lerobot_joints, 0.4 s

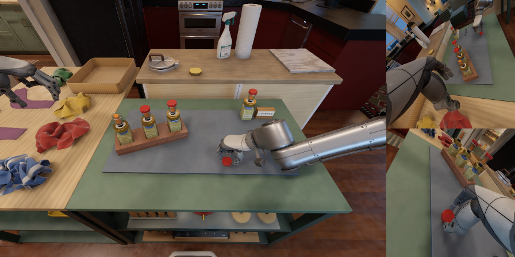R joints 80 68 -114 132 22 -27 63, 490 -135 52, 0 0 -100, 54 84 0, 20, tips 14 25 134, 16 76 135, 7 47 76, -11 44 67. L joints 38 96 -21 101 124 -73 -38, 545 480 305, 0 0 -100, -54 84 0, 67, tips 12 -9 134, 25 -93 136, 7 -93 135, -11 -43 71. Torso joints 680. Base. Head 0 46. Camera 136 1 600, 70 0 -72, 0 -100 0
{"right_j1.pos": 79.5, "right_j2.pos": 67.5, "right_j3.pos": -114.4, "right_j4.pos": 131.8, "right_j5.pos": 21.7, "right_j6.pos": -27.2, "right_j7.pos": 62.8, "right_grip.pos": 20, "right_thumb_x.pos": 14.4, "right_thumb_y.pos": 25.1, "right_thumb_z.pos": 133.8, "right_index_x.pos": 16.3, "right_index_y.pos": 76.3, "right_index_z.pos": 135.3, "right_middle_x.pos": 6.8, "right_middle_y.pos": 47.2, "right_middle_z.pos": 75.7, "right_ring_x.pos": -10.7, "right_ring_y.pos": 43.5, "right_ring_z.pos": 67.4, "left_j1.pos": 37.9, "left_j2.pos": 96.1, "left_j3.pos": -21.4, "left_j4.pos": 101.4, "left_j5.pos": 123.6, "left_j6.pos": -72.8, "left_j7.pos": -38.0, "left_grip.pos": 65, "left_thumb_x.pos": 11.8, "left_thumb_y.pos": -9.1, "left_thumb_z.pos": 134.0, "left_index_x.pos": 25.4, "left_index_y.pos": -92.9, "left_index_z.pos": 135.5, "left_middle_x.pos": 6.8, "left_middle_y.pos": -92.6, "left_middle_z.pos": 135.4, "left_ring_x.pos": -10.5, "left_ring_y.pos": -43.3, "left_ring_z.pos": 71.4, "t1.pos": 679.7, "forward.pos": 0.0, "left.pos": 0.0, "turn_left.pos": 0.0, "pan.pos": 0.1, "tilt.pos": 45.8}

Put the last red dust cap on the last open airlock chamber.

{"right_j1.pos": 84.9, "right_j2.pos": 68.8, "right_j3.pos": -116.8, "right_j4.pos": 133.9, "right_j5.pos": 24.6, "right_j6.pos": -26.6, "right_j7.pos": 63.0, "right_grip.pos": 6, "right_thumb_x.pos": 14.4, "right_thumb_y.pos": 31.8, "right_thumb_z.pos": 132.8, "right_index_x.pos": 16.8, "right_index_y.pos": 70.4, "right_index_z.pos": 134.3, "right_middle_x.pos": 6.9, "right_middle_y.pos": 47.2, "right_middle_z.pos": 71.6, "right_ring_x.pos": -10.7, "right_ring_y.pos": 44.0, "right_ring_z.pos": 63.4, "left_j1.pos": 38.0, "left_j2.pos": 96.1, "left_j3.pos": -21.4, "left_j4.pos": 101.3, "left_j5.pos": 123.6, "left_j6.pos": -72.9, "left_j7.pos": -37.9, "left_grip.pos": 65, "left_thumb_x.pos": 11.7, "left_thumb_y.pos": -9.4, "left_thumb_z.pos": 134.1, "left_index_x.pos": 25.4, "left_index_y.pos": -93.6, "left_index_z.pos": 135.5, "left_middle_x.pos": 6.1, "left_middle_y.pos": -93.2, "left_middle_z.pos": 135.4, "left_ring_x.pos": -10.6, "left_ring_y.pos": -43.9, "left_ring_z.pos": 71.4, "t1.pos": 678.9, "forward.pos": -0.1, "left.pos": 0.0, "turn_left.pos": 0.0, "pan.pos": 0.1, "tilt.pos": 45.8}
